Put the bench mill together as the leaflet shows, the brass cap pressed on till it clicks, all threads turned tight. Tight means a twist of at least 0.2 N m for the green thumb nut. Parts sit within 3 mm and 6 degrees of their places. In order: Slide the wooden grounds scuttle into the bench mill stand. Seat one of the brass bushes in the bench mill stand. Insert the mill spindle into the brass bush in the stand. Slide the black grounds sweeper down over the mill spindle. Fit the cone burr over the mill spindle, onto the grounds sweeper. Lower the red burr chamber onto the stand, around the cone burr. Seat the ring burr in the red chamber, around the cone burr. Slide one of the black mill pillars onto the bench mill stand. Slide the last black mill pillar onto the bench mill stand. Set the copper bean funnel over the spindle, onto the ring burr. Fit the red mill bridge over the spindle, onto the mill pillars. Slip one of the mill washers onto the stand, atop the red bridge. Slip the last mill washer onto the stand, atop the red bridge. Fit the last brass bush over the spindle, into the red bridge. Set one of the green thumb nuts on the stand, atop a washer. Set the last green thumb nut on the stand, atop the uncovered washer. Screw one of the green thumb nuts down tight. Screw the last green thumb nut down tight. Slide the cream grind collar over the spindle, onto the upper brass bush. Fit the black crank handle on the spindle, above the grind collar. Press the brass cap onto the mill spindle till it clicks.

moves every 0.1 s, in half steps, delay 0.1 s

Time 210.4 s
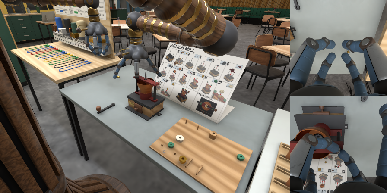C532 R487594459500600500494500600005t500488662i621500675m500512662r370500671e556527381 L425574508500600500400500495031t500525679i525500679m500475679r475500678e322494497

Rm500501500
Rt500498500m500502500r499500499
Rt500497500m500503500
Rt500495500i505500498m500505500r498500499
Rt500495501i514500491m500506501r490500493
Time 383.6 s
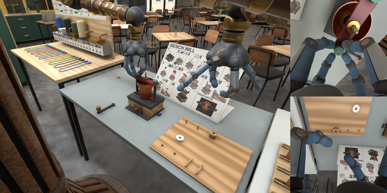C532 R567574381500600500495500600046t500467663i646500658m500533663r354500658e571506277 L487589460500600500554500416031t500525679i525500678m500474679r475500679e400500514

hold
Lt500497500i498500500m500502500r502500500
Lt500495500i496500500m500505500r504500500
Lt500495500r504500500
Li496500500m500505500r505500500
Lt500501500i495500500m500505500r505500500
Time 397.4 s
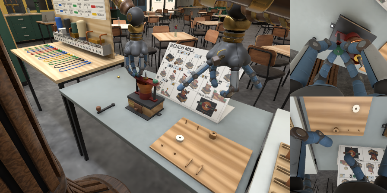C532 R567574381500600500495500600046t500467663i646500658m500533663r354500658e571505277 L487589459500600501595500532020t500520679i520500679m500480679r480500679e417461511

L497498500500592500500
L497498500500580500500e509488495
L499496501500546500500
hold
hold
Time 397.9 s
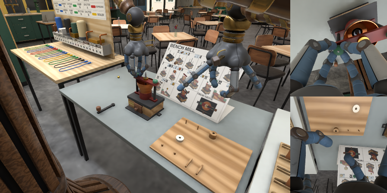C532 R567574381500600500495500600046t500467663i646500658m500533663r354500658e571506277 L487589459500600500595500468020t500520679i520500679m500480679r480500679e419458509

Lt500491496m501513493r512499494
Lt500496498i495501497m500506497r506500497
Lt500501500i501500500m500499500r499500500
hold
L497498500t500502500i502500500m500499500r499500500
Lt500502500i502500500m500499500r499500500
Lt500504500i504500500m500497499r497500499
Lm501496499r496500499
Lm501497499r497500499
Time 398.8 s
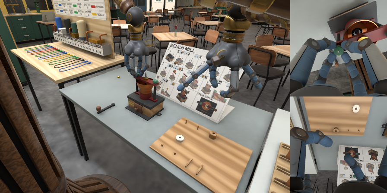C532 R567574381500600500495500600046t500467663i646500658m500533663r354500658e571506277 L487589460500600501595500469028t500524679i524500679m499477679r477500679e418458510

hold
hold
L497498500500484500500t500500499
L497498500500460500500
L497500500499436499500m500501500e497512503
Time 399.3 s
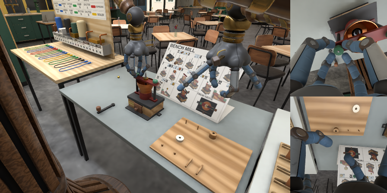C532 R567574381500600500495500600046t500467663i646500658m500533663r354500658e571506277 L487589460500600501597500477031t500525679i525500679m500474679r474500679e418459510

L497500500499416499500
L496500498500406500500e496516504
L496500498500404500500
L497498500500404500500e491518505
L497498500500404500500r501500500
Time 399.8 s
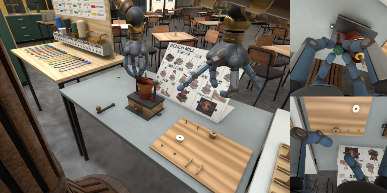C532 R567574381500600500495500600046t500467663i646500658m500533663r354500658e571506277 L487589459500600500582500557030t500525678i525500679m500475679r474500679e415463511

L497500500500406500500e496518504
L497498500501406499500
L497498500501404499500e491520505
L496500498500404500500
L497500500500404500500e497522503
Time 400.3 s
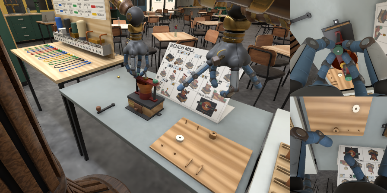C532 R567574381500600500495500600046t500467663i646500658m500533663r354500658e571506277 L487589460500600500505500600030t500525678i525500679m500475679r475500679e413468513

L497498500500404500500
L497500500499406499500e490522504
L497500500500406500500
L497498500500404500500e494522503
L499498499500404500500
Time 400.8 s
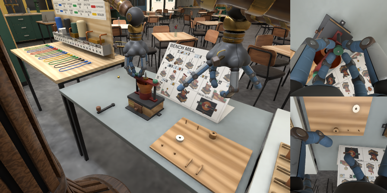C532 R567574381500600500495500600046t500467663i646500658m500533663r354500658e571506277 L487589459500600500424500565030t500525678i525500679m500475679r475500679e410473514

L497500500500404500500e490528504
L497500500499404499500
L497498500500404500500e487528504
L497498500500404500500e491522502
L497502500501406499500
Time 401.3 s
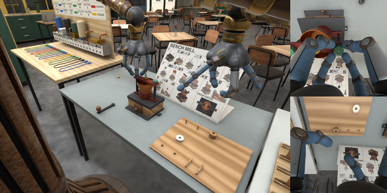C532 R567574381500600500495500600046t500467663i646500658m500533663r354500658e571505277 L487588460500600500402500478030t500525678i525500679m500475679r475500679e407481514

L496500498501406499500e490532501
L497496500500404500500e492530500
L497500500500404500500e492532500
L497500500499404499500e489530499
L497498500500404497500
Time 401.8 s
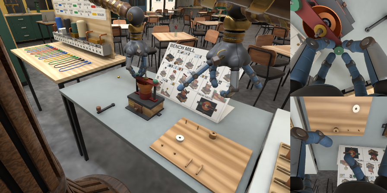C532 R567574381500600500495500600046t500467663i646500658m500533663r354500658e571506277 L487589459500600500458500409030t500525678i525500679m500475679r475500679e404489515

L496500498500406500500
L496500498500406500500e493538495
L497500500500410500500
L497500500500434500500e495524497
L497502500501460499500
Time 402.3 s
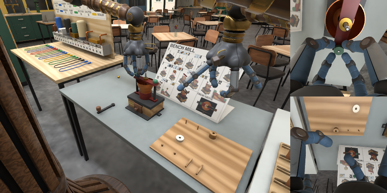C532 R567574381500600500495500600046t500467663i646500658m500533663r354500658e571506277 L487589459500600500542500409030t500525678i525500679m500475679r475500679e401498514

L497500500501482499500
hold
hold
Li499500500
Lt500496500i495500500m500505500r505500500
hold
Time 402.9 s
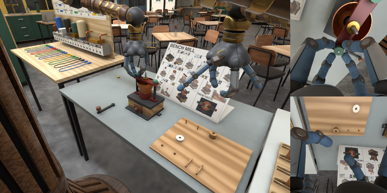C532 R567574381500600500495500600046t500467663i646500658m500533663r354500658e571506277 L487589460500600500553500415030t500525678i525500679m500475679r475500679e400499514

Lt500496500i495500500m500505500r505500500
Lt500496500i494500500m500505500r501500500
Lt500499500i498500499m500502499r502500499
Lt500493496i489500494m500511494r512500494
Lt500489493i482500489m500518489r520500489
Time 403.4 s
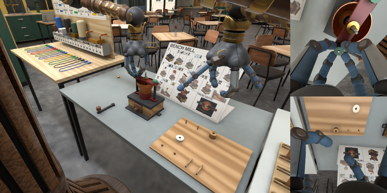C532 R567574381500600500495500600046t500467663i646500658m500533663r354500658e571506277 L487589460500600500552500415022t500521679i520500679m500480679r479500679e400499514

hold
L497498500500504500500r518500490
L499498499500510500500i484500491
L499498499500524500500
L497498500500540500500e510478502
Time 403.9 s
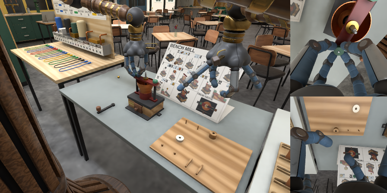C532 R567574381500600500495500600046t500467663i646500658m500533663r354500658e571506277 L487589460500600500544500410020t500520678i519499678m499481678r480501679e401498514

L497498500500562500500
L497498500500584500500t500488494i482501489m501519489r520499489e511468503
L497498500500594500500t500486492i478501487m501522487r523498486
L497498500500596500500t500485491i477501486m501523486r524498485e513466502
L497498500500596500500
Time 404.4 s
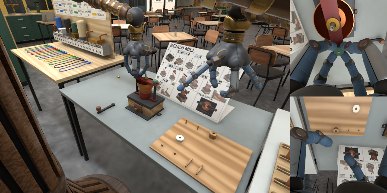C532 R567574381500600500495500600046t500467663i646500658m500533663r354500658e571506277 L487589459500600500469500405019t500520678i519499678m499481678r480501678e404489515

L497498500500596500500e516468499
L497498500500596500500i478502486
L497496500500598500500e513468499
L497496500500598500500
L497498500500596500500e516470497
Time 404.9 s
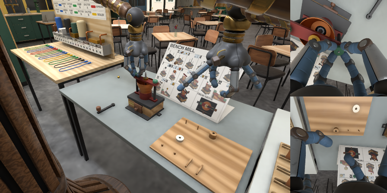C532 R567574381500600500495500600046t500467663i646500658m500533663r354500658e571506277 L487589459500600501405500468019t500520678i519500678m499481678r480501678e407481514

L497496500500596500500
L499496501500596500500
L499496501500596500500e514478495
L499496501500596500500
L499496501500598500500e514472495
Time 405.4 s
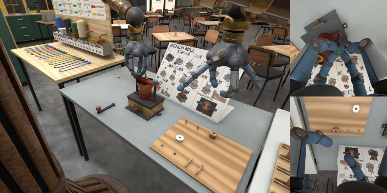C532 R567574381500600500495500600046t500467663i646500658m500533663r354500658e571506277 L487589459500600500417500556019t500520678i519500678m500481678r480501678e410474514

L499496501500598500500
L499496501500596500500
L499496501500596500500e516476494
L499496501501596499500
L499496501501596499500t500486492i477503486m502523486r524497486
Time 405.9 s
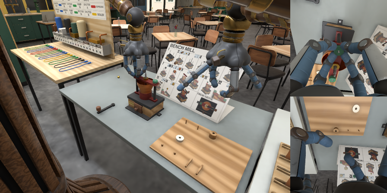C532 R567574381500600500495500600046t500467663i646500658m500533663r354500658e571505277 L487589459500600500495500600019t500519677i519499678m499481678r480501678e413468513

L500496500500598500500e513482494
L500496500500596500500
L500496500501594499500e513482494
L499496499501576499500
L497496500500538500500i477506486m505523486r523494486
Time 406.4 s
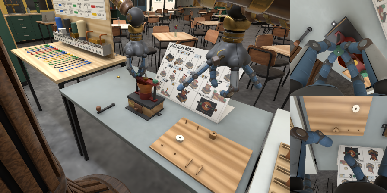C532 R567574381500600500495500600046t500467663i646500658m500533663r354500658e571505277 L487589459500600500572500569019t500519677i519497678m498481678r481503678e416463511

L497496500500510500500
hold
Lt499486492i477508486m506523486r523492486
L499496499500520500500
L500496500500556500500e506490497
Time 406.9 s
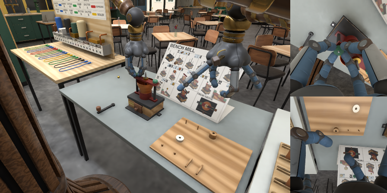C532 R567574381500600500495500600046t500467663i646500658m500533663r354500658e571506277 L487589459500600500578500562019t500519677i519498678m498481678r481502678e416463511

L499496499500584500500t499486492i477509486m507523486r523491486
L499496499500594500500e513484494
L497496500499592499500
L497496500499564499500
Lt499486492i477511486m510524485r523489486
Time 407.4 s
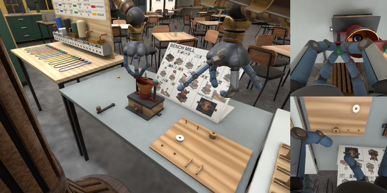C532 R567574381500600500495500600046t500467663i646500658m500533663r354500658e571505277 L487589460500600500600500493019t500520677i519498678m497481678r481502678e418460510

L497496500501506499500
hold
L497496500500502500500t499486492i477512485m512523485r523488485
hold
L497496500500504500500
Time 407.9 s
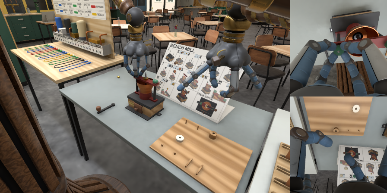C532 R567574381500600500495500600046t500467663i646500658m500533663r354500658e571505277 L487589459500600500600500491019t500520677i519498678m498481678r481501678e418460510

L497496500500524500500e509492495
L497498500500546500500
L499498499500538500500
L497496500500518500500
Lt499486492i477512485m512524485r523488485
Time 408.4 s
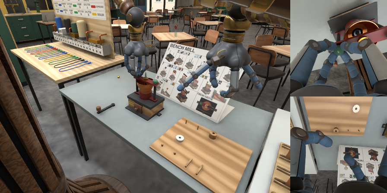C532 R567574381500600500495500600046t500467663i646500658m500533663r354500658e571505277 L487589460500600500595500470019t500520678i519499678m498481678r480501678e419458509

hold
Lt499488494i480510488m510521488r521490488
Lt500495498i491504496m504509496r509496496
Lt500501500i500499500m499500500r500501500
Li501500500m500499500r499500500
Lt500501499i502500499m500498499r499500499
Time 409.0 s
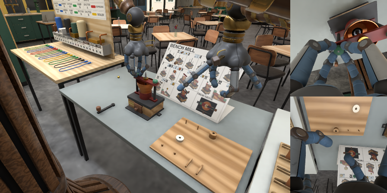C532 R567574381500600500495500600046t500467663i646500658m500533663r354500658e571505277 L487589460500600500595500469022t500521678i521498679m497479679r479502679e419458510

Lt500502499i502501499m501498499r498499499
L497500500t500503499i503501499m501497499r497499499
Lt500503500r497499500
R494500500 L497498500t500501500
R486512499500504500500 L497480500t500501501i502500501m501498501r498500501
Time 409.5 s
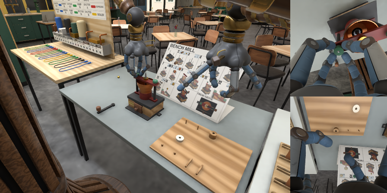C532 R567574381500600500495500600046t500467663i646500658m500533663r354500658e571506277 L487589460500600500595500468029t500525677i524499678m498476678r476501678e419458509

R473528500500506500500 L497458500t500501501i502501501m501498501r498499501
R457548501500510500500 L490446504500490500500i502501501m501498501e483460496
R446564503500514500500 L481446509500476500500e472458498
R440572502501516499500 L474464518500464500500t500501500m501499500e463470504
R440576502501516499500 L468486524499454499500
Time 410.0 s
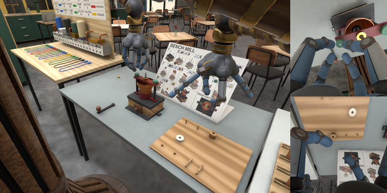C532 R557587381500600500504500600046t500467663i646500658m500533663r354500658e568517278 L485578461500600501598500480032t500526678i526500679m499474679r474500679e412448509

R443578503500514500500 L466496525499448499500i501500500e452522516
R446580503500512500500 L466498525500448500500e448538520
R452584503500512500500 L466500525500448500500e454524514
R459586499500510500500 L466498525500448500500e463508506
R469588498500508500500 L466498525500448500500e461498505
